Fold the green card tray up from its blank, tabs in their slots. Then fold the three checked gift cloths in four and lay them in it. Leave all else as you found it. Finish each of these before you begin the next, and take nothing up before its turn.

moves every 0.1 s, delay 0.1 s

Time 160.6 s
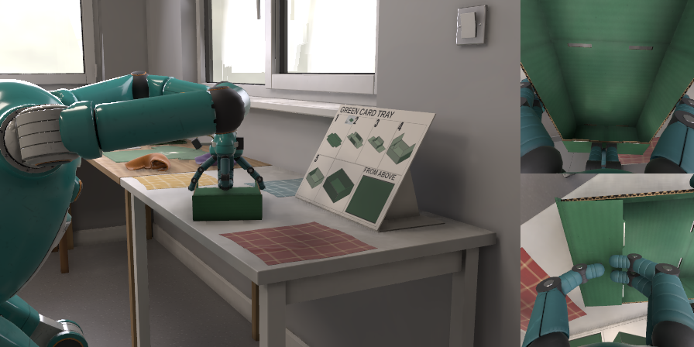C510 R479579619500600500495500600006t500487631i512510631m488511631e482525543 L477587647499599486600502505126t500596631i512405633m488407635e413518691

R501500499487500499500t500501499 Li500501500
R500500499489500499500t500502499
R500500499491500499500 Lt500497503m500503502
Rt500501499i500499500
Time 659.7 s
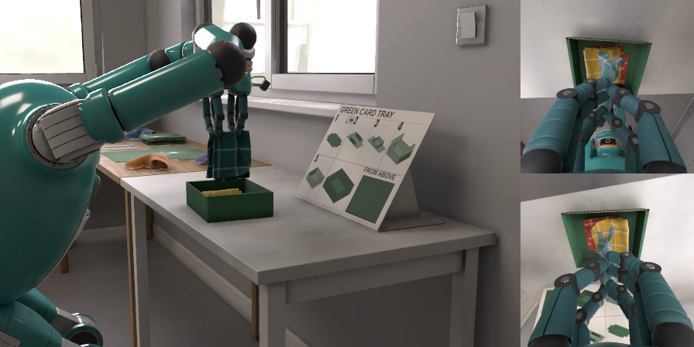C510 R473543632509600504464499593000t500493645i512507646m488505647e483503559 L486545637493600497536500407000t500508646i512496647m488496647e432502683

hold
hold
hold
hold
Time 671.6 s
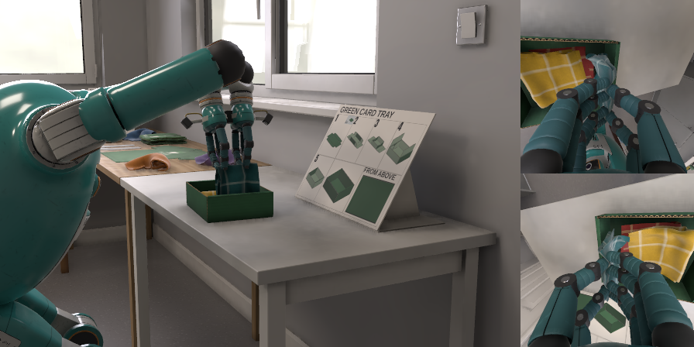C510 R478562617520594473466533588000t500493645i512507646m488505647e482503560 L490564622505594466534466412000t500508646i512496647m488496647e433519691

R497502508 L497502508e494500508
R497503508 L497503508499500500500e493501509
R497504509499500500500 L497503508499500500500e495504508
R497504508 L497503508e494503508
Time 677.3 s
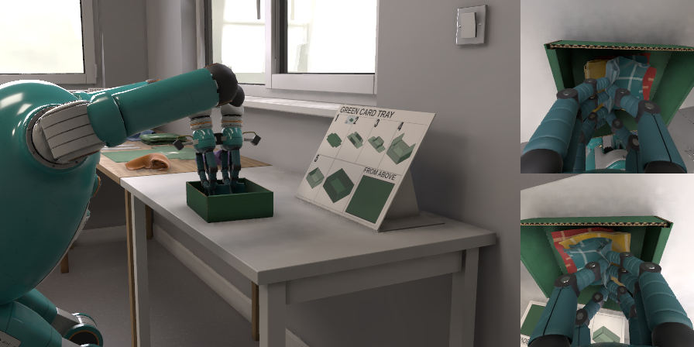C510 R468580642517597485465521591000t500493645i512507646m488505647e477514580 L481582647500597478535479409000t500508646i512496647m488496647e421524706

hold
R500500500
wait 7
R500500501m500493497 L500500501t500489495m500509496
R499499502t500503497i500499499m500498498 L499499501t500495496i500502498m500502497
Rt500493499i500507500m500508499 L499499502t500505499i500492500m500492499
R499499502t500487500i500512501m500513500 L499499502t500511499i500486500m500485499
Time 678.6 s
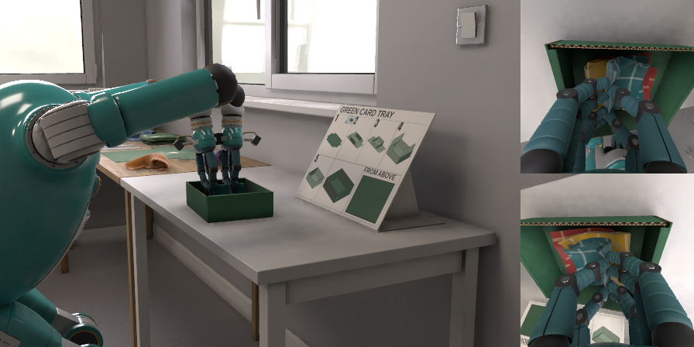C510 R468580643517597484465521591000t500493645i512507646m488505647e477514580 L481582648499597478535479409000t500508646i512495646m488496647e421524706

Rt500486501i500513501m500514500 Lt500513500i500485500m500484500
R499499502t500491501i500508501m500509501 L499499502t500509501i500490501m500489501
R499496504501500501500t500497500 L499497504501500500500i500496500m500496500
R498494505502500501500 L498494505502500500500m500499500
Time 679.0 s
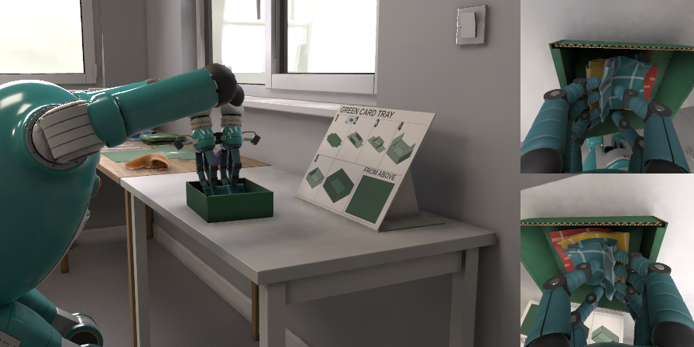C510 R468579643517597484465521591021t500480645i512518646m488518646e477514581 L481581648499597478535479409021t500520645i512482646m488482646e421524706

R498492505503500501500 L498491505502500500500
R498490504503500502500e499492498 L498489504503500501500
R498487503503500502500e500491495 L500487504504500501500
R497486502504500502500 L501486503504500501500
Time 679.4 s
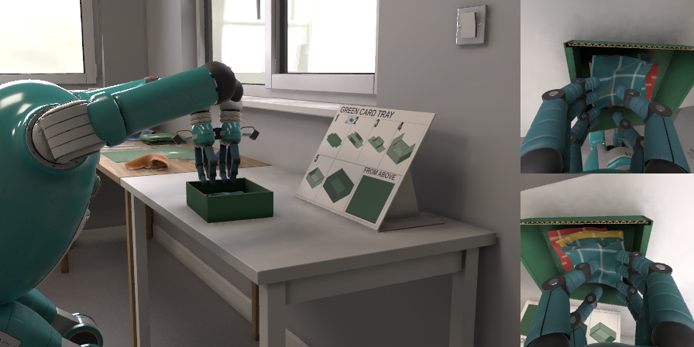C510 R467576646515598488464517592022t500480645i512519646m488519647e476512581 L480578651499598481535482408023t500521646i512481646m488481646e420521706

R497485500504500502500 L502485502504500502500
R498484499505500501500 L502484501504500502500
R498484498504500501500 L503484499504500502500
R499484497503500501500 L503484498504500501500
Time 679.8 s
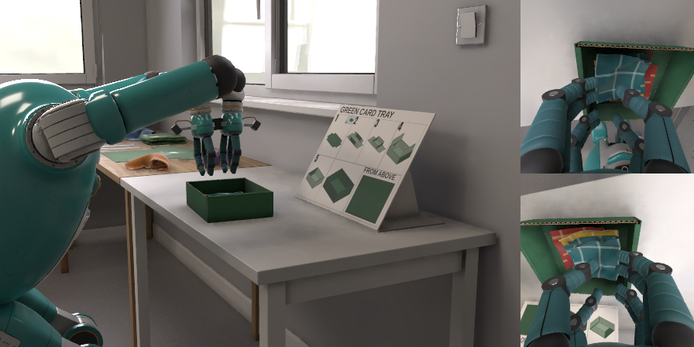C510 R466570646512599494464510593022t500480645i512519646m488519647e477509577 L481571652497599487535489407023t500521646i512481646m488481646e422517704

R500485495503500501500 L504485496503500501500
R501485493503501502500 L504485495503500501500
R501486492503500502500 L505486493503500501500
R502487491502500501500 L505487492503500501500
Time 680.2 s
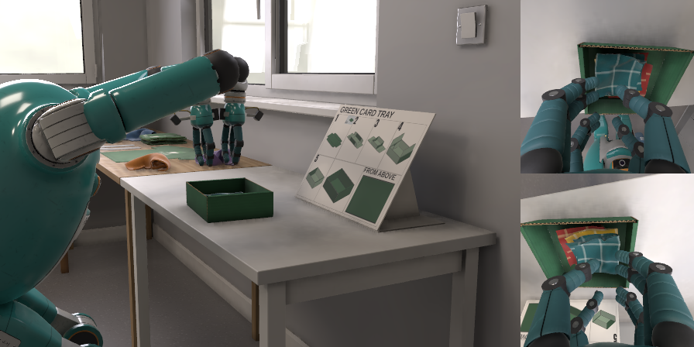C510 R466563644511599499464505593022t500480645i512519646m488519647e479507573 L482565650495600492536494407023t500521646i512481646m488481646e425514699

R501488490502500501500 L505488492503500501500
R502489491502500501500 L504489492502500501500
R502492491502500501500e502493487 L504492492502500501500
R502493492e501493489 L504493493
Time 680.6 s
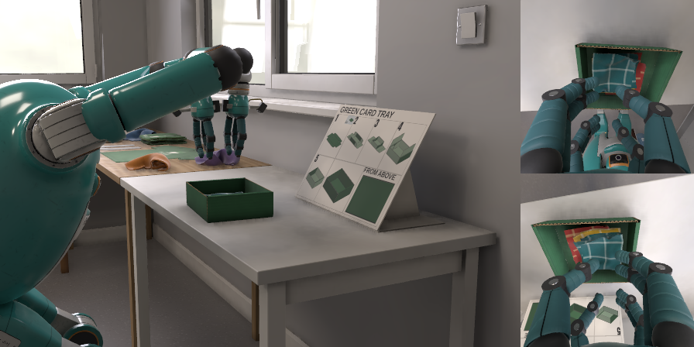C510 R466558640509600503464501593022t500480645i512519646m488519647e481505567 L484559647494600496535498407023t500521646i512481646m488481646e428511694

R501496495501500500500e501497494 L502496495
hold
hold
hold
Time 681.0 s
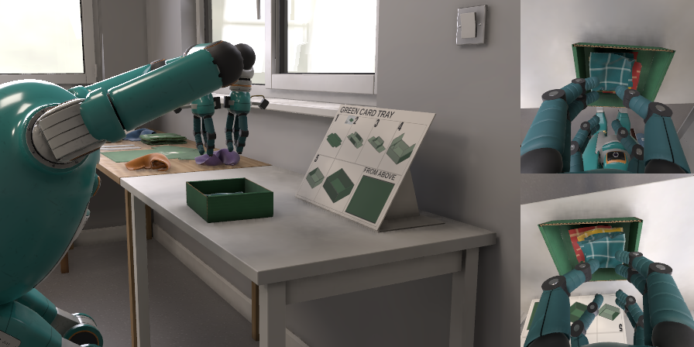C510 R467556638509600505464499593022t500480645i512519646m488519647e481503564 L485557645493600497536500407023t500521646i512481646m488481646e430510691

R501499495t500495500i500505500m500505500 L498499504t500504499i500495500m500496500
R502497490499500501500t500487500i500513500m500513500 L496497508501499500500t500512499i500487500m500487500
R503496486t500479500i500521500m500521500 L495496511t500520500i500479500m500479500
R503497485t500475500i500526500m500526500 L495496512t500525500i500474500m500474500
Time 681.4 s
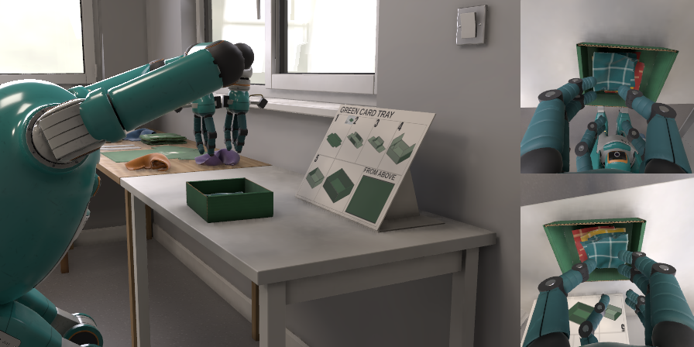C510 R467555635508600504464499593036t500473645i512526647m488526647e482503562 L484557647493600498536500407036t500527645i512474646m488474646e429509693

R504497483499500501500t500473500i500528500m500528500 L494496512500500499500t500528500i500472500m500472500
R504496482t500473500i500528500m500528499 L493496513t500527500i500472500m500472500
R504496481499500501500t500471500i500527500m500528499 L492496513t500529500i500472500m500472500
R504496480499500501500t500481500i500516500 L490496514t500519500
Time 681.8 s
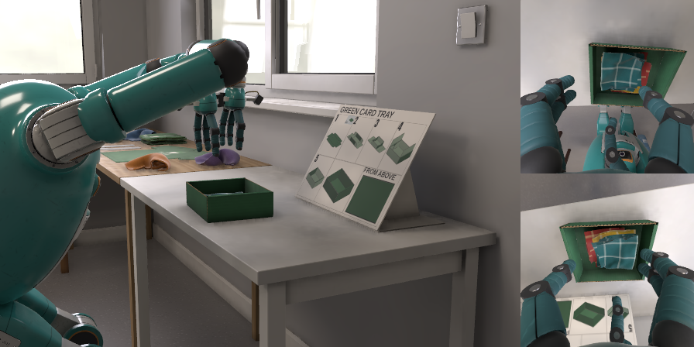C510 R469554628507600503464500593101t500441646i512559647m488558647e483503555 L481555653494600498536500407101t500559646i512441647m488441647e425509697

R504496478499499501500t500489499i500511499 L490496514501499500500t500511499i500489499m500489499e487496511
R505496477499499502500t500496499 L490497514501499499500t500504499e486495511
R505497476t500499499m500501500 L489497514t500501500
R505498476e501499477 L488497514
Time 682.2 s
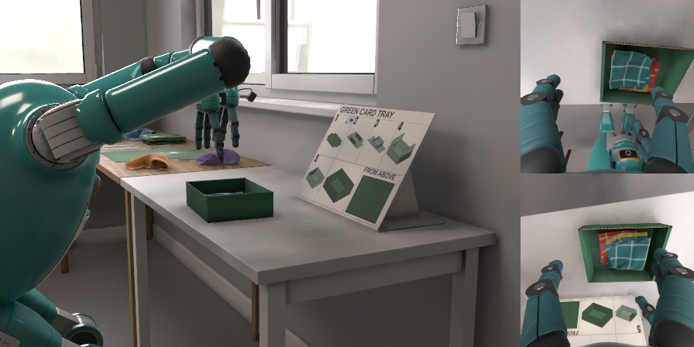C510 R471552618505600502463500593126t500425645i512574647m488574646e485503546 L477553659495600499537500407126t500575645i512426647m488426647e420508702

R505498476499500501500e500498476 L488498513500500500500
R505497475e500500475 L487498513500500499500
R505498475499500501500e499500475 L485498512
R505498475499500501500 L484498511501500499500
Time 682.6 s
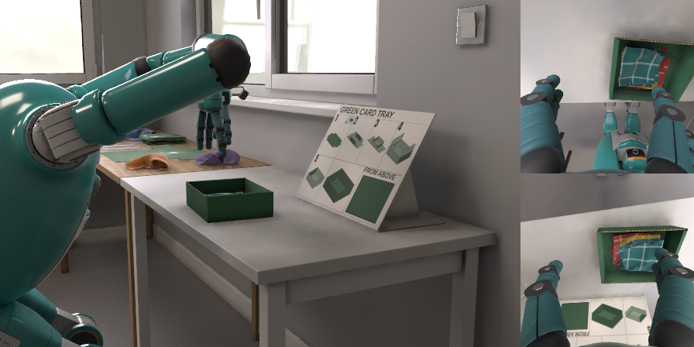C510 R473551607504600502463500593126t500425645i512574646m488574646e485503535 L471552665497600499537500407126t500575646i512426646m488426647e413507707

R505498475 L483498511
R505498476499500501500 L483498510
R505498476 L482498509500500500500
R505498477500500501500 L482499508500500499500
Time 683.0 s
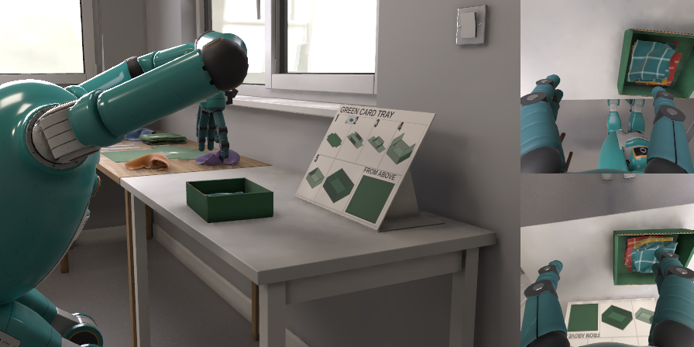C510 R475550597503600501463500593126t500425645i512574646m488574646e484504525 L464552669498600499537500407126t500575646i512426646m488426647e406507712

R504498478500500501500 L482499508
R504499479499501501500 L483499507
R505499480 L484499506501500500500
R505499481499500501500 L484499505
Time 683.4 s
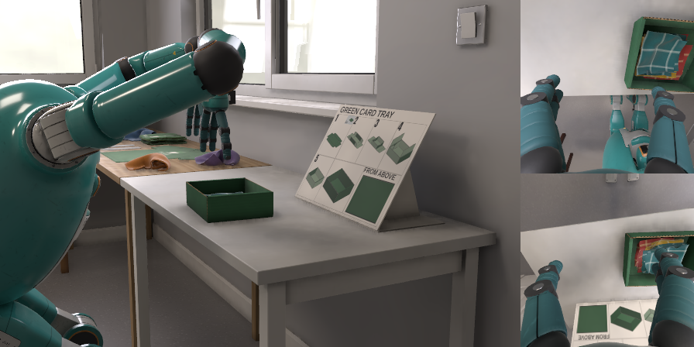C510 R477550587501600500464500593126t500425645i512574646m488574646e482505515 L456551673499600499537500407126t500575646i512426646m488426647e398508716

R503499482 L484499504
R503500483 L485500504500500499500
R503500486500500501500 L487500503
R503500488 L489500502
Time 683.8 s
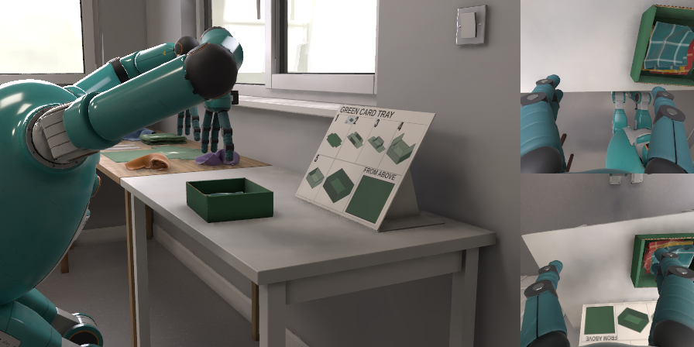C510 R478549579500600500463500593126t500425645i512574646m488574646e480507507 L450551674500600500537500407126t500575646i512426646m488426647e392508718

R502500493 L494500501
hold
R500500500
hold
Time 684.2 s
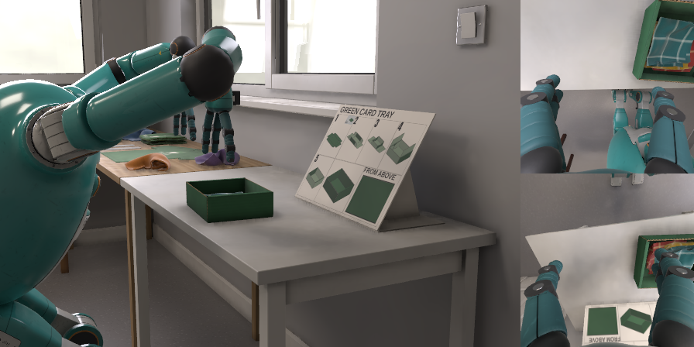C510 R479549577500600500463500593126t500425645i512574646m488574646e479507504 L448551675500600500537500407126t500575646i512426646m488426647e389508719

hold
hold
hold
hold
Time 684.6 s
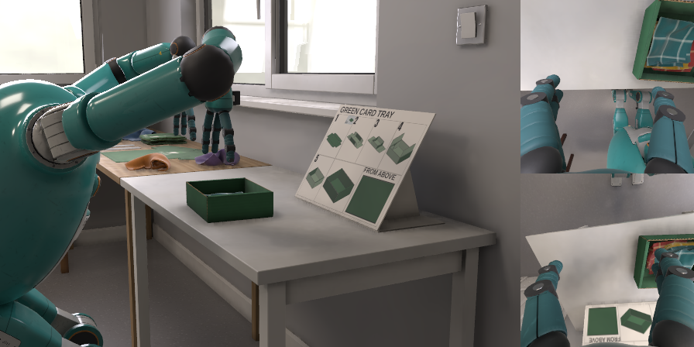C510 R479549577500600500463500593126t500425645i512574646m488574646e479507504 L448551675500600500537500407126t500575646i512426646m488426647e389508719

hold
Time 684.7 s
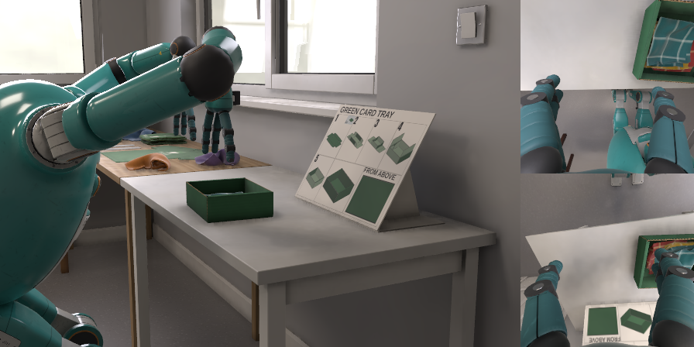C510 R479549577500600500463500593126t500425645i512574646m488574646e479507504 L448551675500600500537500407126t500575646i512426646m488426647e389508719

hold
hold
hold
hold
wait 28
done
